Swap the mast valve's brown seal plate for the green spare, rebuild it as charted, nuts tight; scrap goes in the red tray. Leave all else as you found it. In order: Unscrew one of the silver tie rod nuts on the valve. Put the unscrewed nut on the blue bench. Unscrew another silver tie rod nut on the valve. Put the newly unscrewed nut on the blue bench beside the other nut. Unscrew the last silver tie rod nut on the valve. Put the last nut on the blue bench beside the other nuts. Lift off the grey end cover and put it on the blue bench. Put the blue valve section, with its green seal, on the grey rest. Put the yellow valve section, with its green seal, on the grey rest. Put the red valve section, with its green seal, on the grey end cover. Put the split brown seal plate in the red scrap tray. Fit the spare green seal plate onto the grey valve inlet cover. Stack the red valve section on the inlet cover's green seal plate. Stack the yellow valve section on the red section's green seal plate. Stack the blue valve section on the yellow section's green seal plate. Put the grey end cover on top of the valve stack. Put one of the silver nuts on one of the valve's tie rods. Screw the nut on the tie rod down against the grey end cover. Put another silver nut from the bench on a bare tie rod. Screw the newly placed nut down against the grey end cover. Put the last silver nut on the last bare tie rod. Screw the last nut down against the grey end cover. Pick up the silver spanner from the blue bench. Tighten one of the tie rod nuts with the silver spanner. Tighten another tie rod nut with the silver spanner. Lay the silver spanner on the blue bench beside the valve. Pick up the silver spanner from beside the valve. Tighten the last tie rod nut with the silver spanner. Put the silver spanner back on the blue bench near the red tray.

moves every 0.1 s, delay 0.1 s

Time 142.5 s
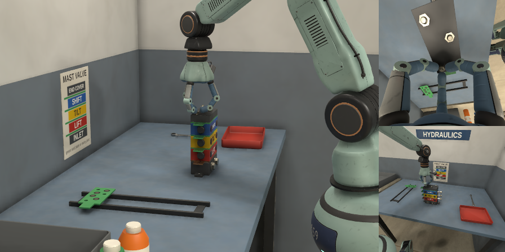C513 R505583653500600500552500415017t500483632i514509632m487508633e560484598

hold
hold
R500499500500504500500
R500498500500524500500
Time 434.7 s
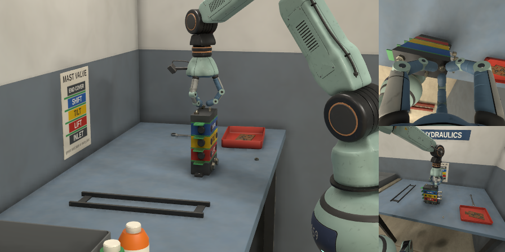C513 R509582673502600496531503595019t500482633i515508632m485509632e557490611

R500500500499443502500
R500500500499443502500
R500500500499443502500
R500500500498442502500
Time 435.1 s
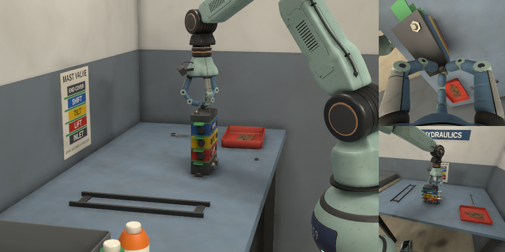C513 R509582673502600496447504585019t500482633i515508632m485509632e557490611

R500500500498443502500
R500500500499443502500
R500500500499444502500
R500500500498444502500
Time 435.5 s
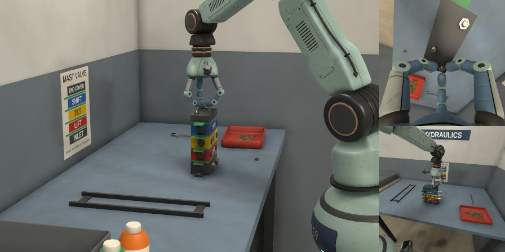C513 R509582673502600496401503514019t500482633i515508632m485509632e557490611

R500500500498443502500
R500501500499443502500
R500502500499442503500t500505500i496498500m504498500
R500502500499443503500
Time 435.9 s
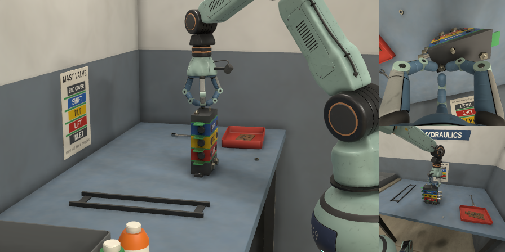C513 R509582673502600496425499433018t500483633i515508632m485509632e556490611

R500501500499447502500t500505500i496498500m504498500
R500501500499468501500t500502500i496498500m504498500
R500501500500489500500t500499500i496498500m504498500
Rt500500499i499500500m500499500
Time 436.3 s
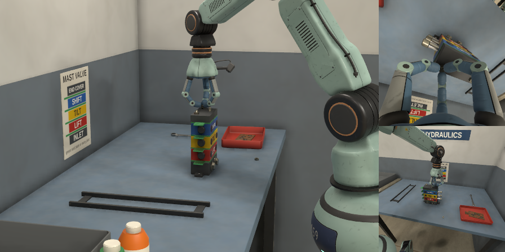C513 R509583674502600496478496402009t500487633i511506632m489506633e556490611

Rt500504498i496498497m504498497
R500501500500505500500
R500501500500525499500
R500501500501546498500
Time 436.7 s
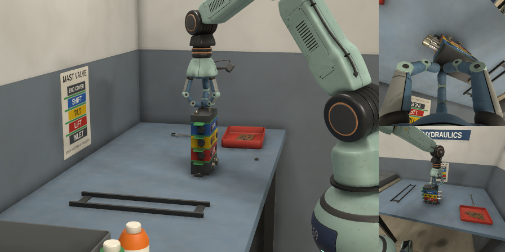C513 R509583673502600496471497404008t500488632i510506632m490506632e556490611

R500501500501555498500t500503498
R500501500501557498500i497497497
R500501500501558498500
R500501500501557498500
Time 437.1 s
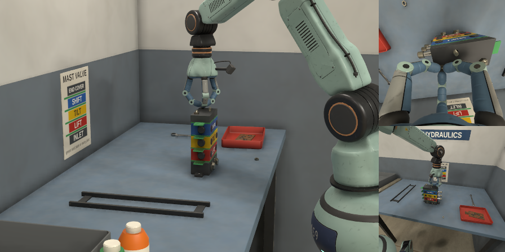C513 R509583674502600496410500457008t500488632i510506632m490506632e556490611

R500501500501557497500
R500501500501557497500i495497497m504497497
R500501499501556498500t500504498m505496496
R500501499502557498500i494496496m506496495
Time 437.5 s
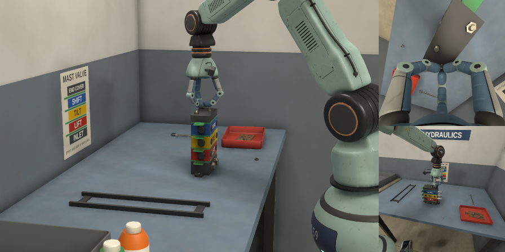C513 R509583674502600496409504541008t500488632i510506632m490506632e556490611

R500501500501557498500
R500501500501557498500t500505497i493495495m508495494
R500501499501557498500
R500501499501557498500t500506496i492494494m509495493
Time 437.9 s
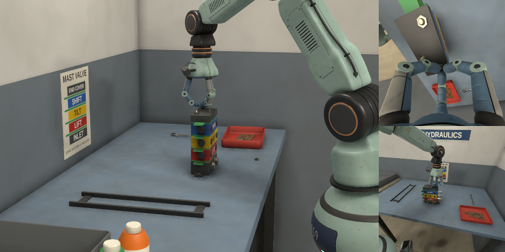C513 R509583674502600496473505596008t500488632i510506632m490506632e556490611

R500501499501558497500i491494493m510494492
R500501499501556497500t500507496i490493493m511494492
R500501499502557498500
R500501499502557498500t500508494i489492491m512493490
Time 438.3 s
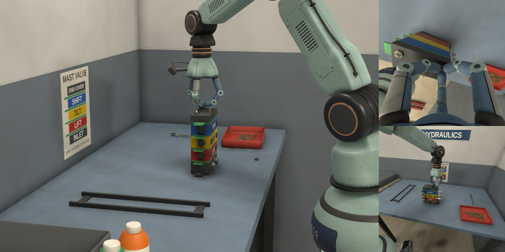C513 R509583674502600496557502582008t500488632i510506632m490506632e556490611

R500501499501557498500
R500501499501556498500t500509494i488492490m513492489
R500501499501557497500i487491489m514492488
R500501499501557497500
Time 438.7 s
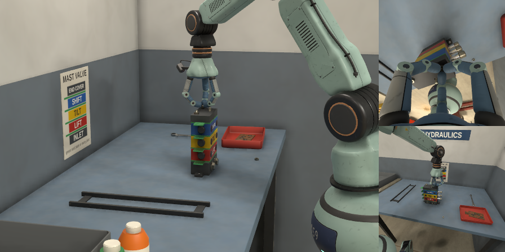C513 R509583674502600496600499510008t500488632i510506632m490506632e556490611

R500501499501557498500t500510493i486490488m515491487
R500501499501553498500t500508495i489492491m512493490
R500501499501533498500t500503498i496497497m504497497
Rt500499500i501501500m499501500
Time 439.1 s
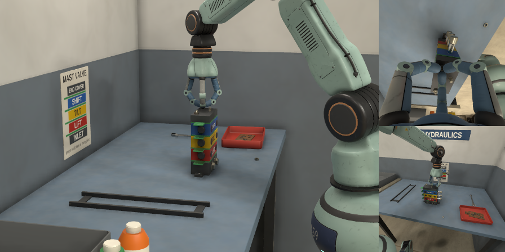C513 R509583674502600496576496436008t500488632i510506632m490506632e556490611

R500501499500502500500t500497500i503502500m497502500
Rt500495500i504503500m496503500
Rt500496500
Rt500498500m498501500
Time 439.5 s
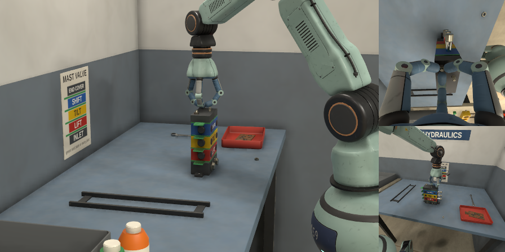C513 R509583673502600496573496432015t500484632i513508632m487508632e556490611

Rm498500500
Rt500499501i501500501
hold
R500499501500496500500
R500498501499475501500
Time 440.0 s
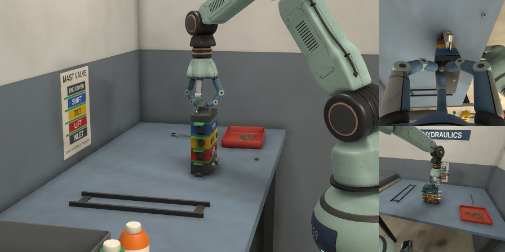C513 R509583673502600496575496434019t500483633i515509633m485508632e556490611

R500498500499454502500
R500499499499445502500
R500500499499443502500
R500500500499443502500
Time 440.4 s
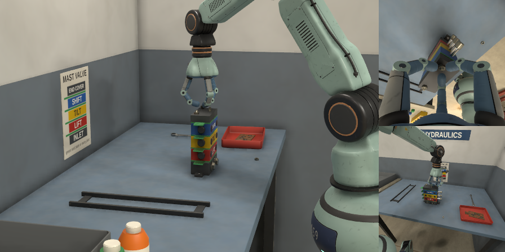C513 R509583673502600496600498505019t500483633i515509633m485508632e557490611

R500500501498442502500
R500500500498443502500
R500500500499443503500
R500500500499442503500
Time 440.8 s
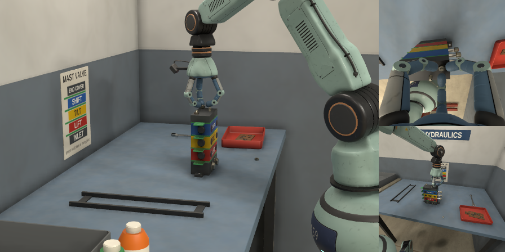C513 R509583673502600496560502580019t500483633i515509633m485508632e557490611

R500500500499443502500
R500500500499443502500
R500500500498443502500
R500500500498444502500
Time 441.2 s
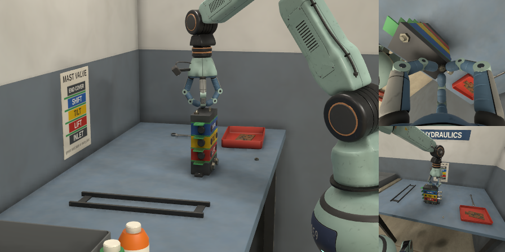C513 R509582673502600496478504597019t500483633i515509633m485508632e557490611

R500500500499442502500
R500500500499443502500
R500500500499444502500
R500500500499443502500
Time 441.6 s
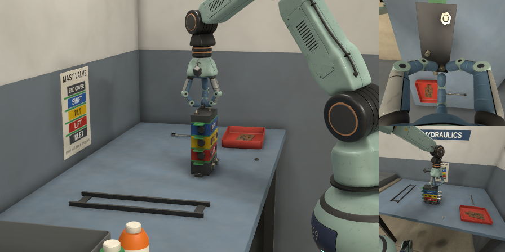C513 R509582673502600496411504545019t500483633i515509633m485508632e557490611

R500500500498444502500
R500500500498442502500
R500500500499443502500
R500501500499443502500
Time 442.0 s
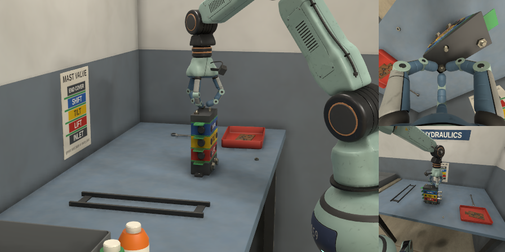C513 R509582673502600496408500461019t500483633i515509633m485508632e557490611

R500502500499443502500t500505500i495497500m504498501
R500502500499442502500
R500501500499446502500t500505500i495497500m504498500
R500501500499468501500t500500499i495497500m505497500
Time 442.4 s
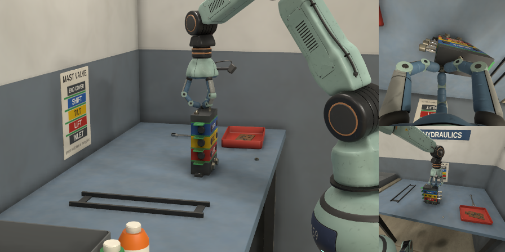C513 R509583673502600496468497405010t500487633i511506633m488507633e556490611

R500501500499488501500t500499500i500500499m505497500
Rt500503498i496497496m504498497
Rt500505498i495497496m504498496
R500501500500505499500
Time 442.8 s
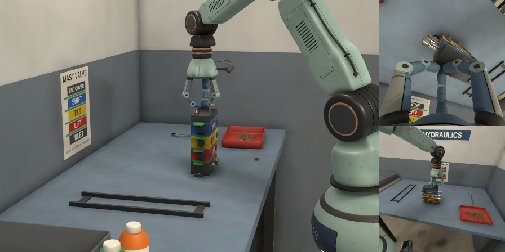C513 R509583673502600496479496402008t500487632i510506632m490505633e556490611

R500501500501525499500
R500501500501546498500t500503498
R500501500501556498500
R500501500502558498500
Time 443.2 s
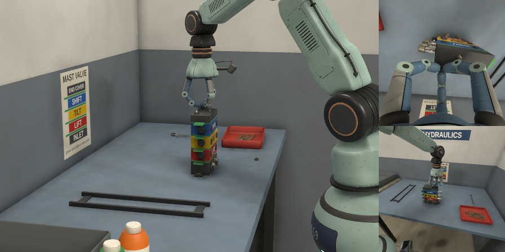C513 R509583673502600496429499430008t500488632i510506632m490506632e556490611

R500501500502557498500
R500501500501558498500
R500501500501558498500
R501501500501558498500i496496497m505497496
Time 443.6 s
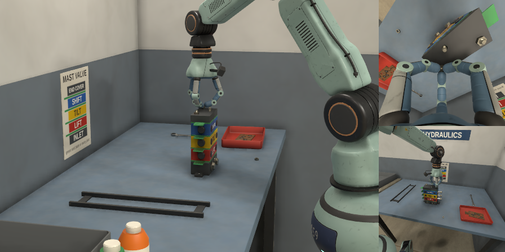C513 R509583673502600496400502510008t500488632i509506632m489506632e556490611

R501501500501557498500t500504498i495495497m506497496
R501501500501558498500i494495496m507496495
R501501500501557498500t500505497m508496494
R501501500501558498500i493494495
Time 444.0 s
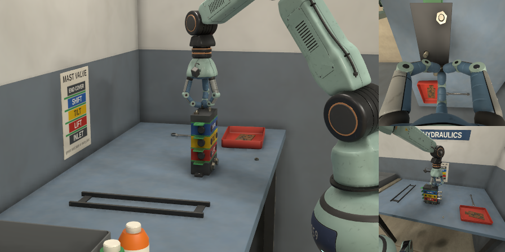C513 R509583674502600496443504582008t500488632i509506632m489506632e556490611

R501501499501557497500t500506496i492493494m509495493
R501501499501557497500
R501501499501557498500t500507496i491492493m510494492
R501501499501557498500t500507495i490492492m511494491
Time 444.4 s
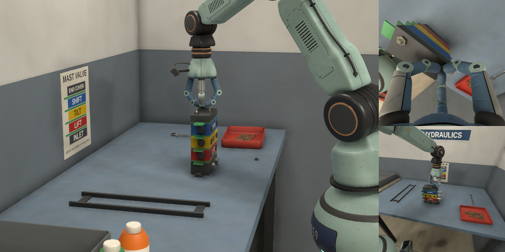C513 R509583674502600496527503596008t500488632i509506632m490506632e556490611

R501501499501557498500
R500501499501557498500t500508495i489491491m512493490
R500501499501558497500
R500501499501557497500t500509494i488490490m514492489
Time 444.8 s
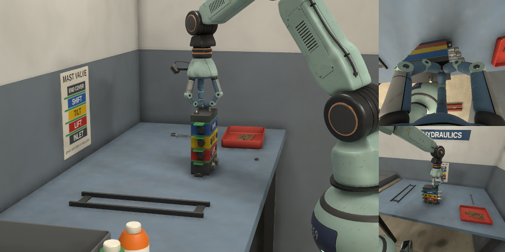C513 R509583674502600496591500541007t500488632i509506632m490506632e556490611

R500502499502557498500t500510494i487490489m514492488
R500502499502558498500t500510493i486490488m515491487
R500502499501557497500
R500502499501554497500t500508495i489492491m512493490
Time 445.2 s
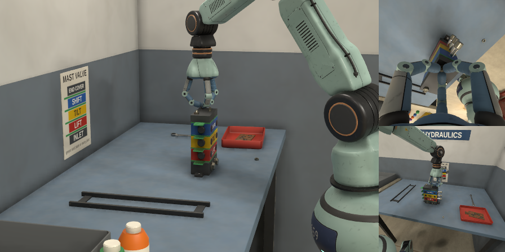C513 R509583674502600496590496457007t500488632i509506633m490506632e556490611

R500501499501533499500t500503498i496497497m505497497
R500501499500511500500t500499500i501500500m499501500
Rt500497500i503502500m497502500
Rt500495500i504503500m495503500
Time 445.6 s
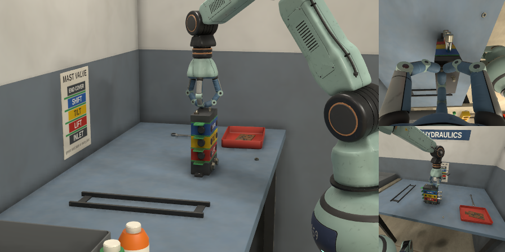C513 R509583673502600496574496432009t500487632i510506632m489506632e556490611

hold
Rt500498500i503502500
hold
hold
Ri501500500
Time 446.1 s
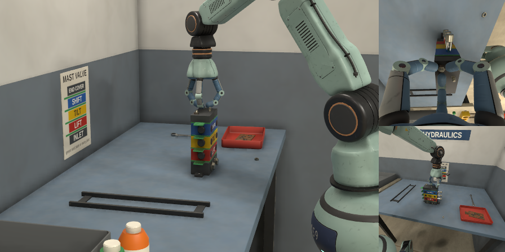C513 R509583673502600496574496433018t500483632i514509632m485509632e556490611

R500499500500496500500t500500501
R500498500499476501500
R499498500499455502500
R500499500499446502500
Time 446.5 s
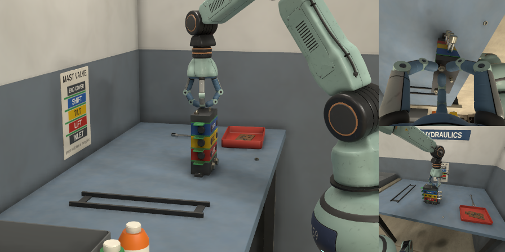C513 R509583673502600496593497463019t500483633i515509632m485509632e556490611

R500500500499443502500
R500500500499442502500
R500500500499443502500
R500500500498444502500
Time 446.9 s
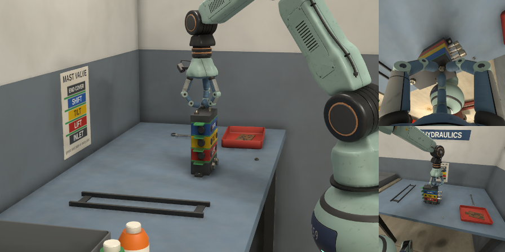C513 R509583673502600496588500547019t500483633i515509632m485509632e556490611

R500500500498442502500
R500500501499444502500
R500500500499444503500
R500500500498443502500
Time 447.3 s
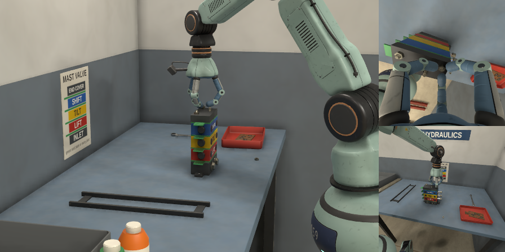C513 R509583673502600496520503598019t500483633i515509632m485509632e556490611

R500500500498443502500
R500500500499444502500
R500500500499442502500
R500500500498442502500
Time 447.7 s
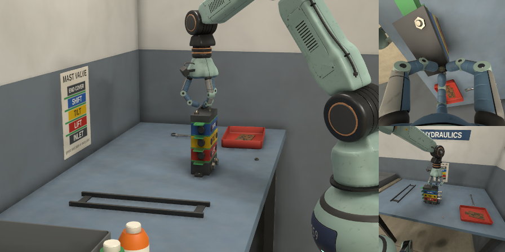C513 R509583673502600496438504578019t500483633i515509632m485509632e556490611

R500500500498444502500
R500500500499442502500
R500500500499443503500
R500500500498444502500
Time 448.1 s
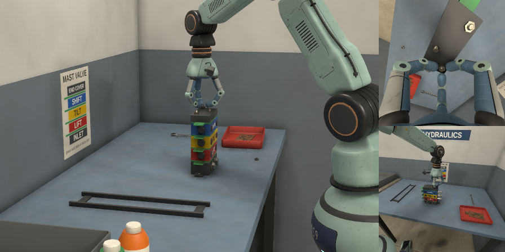C513 R509583673502600496400502503019t500483633i515509632m485509632e556490611

R500500500499443502500
R500501500499443502500
R500502500499443502500t500505500i496498500m504498500
R500502500499442502500
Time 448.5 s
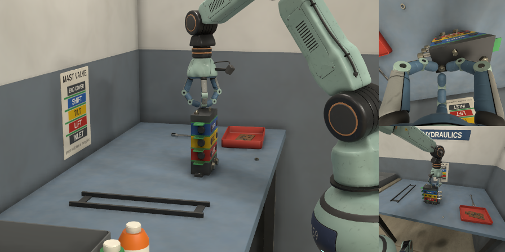C513 R509583673502600496433499426017t500484633i514508633m485508632e556490611

R500501500499447502500t500505500i496497500m504498500
R501501500499466501500t500500499i497497500m504497500
Ri496497500m504497500
Rt500502498i497498498m503498498
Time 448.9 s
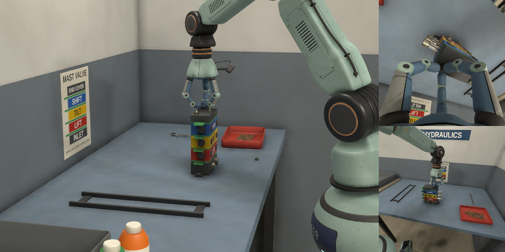C513 R509583673502600496478497402009t500487632i510506633m489506633e556490611

R500501500500500500500t500504498i496498496m504498496
hold
R500501500500504500500i497498498
R500501500501525499500
R500501500501546498500m504498498
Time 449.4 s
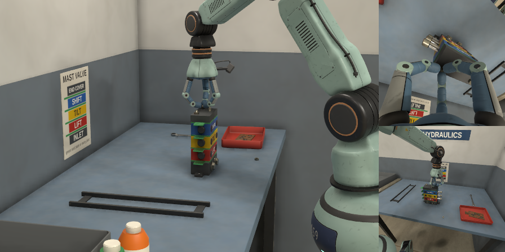C513 R509583673502600496471497404008t500488632i510506632m489506632e556490611

R500501500501555498500
R500501500501557498500
R500501500501559498500
R500501500501558498500
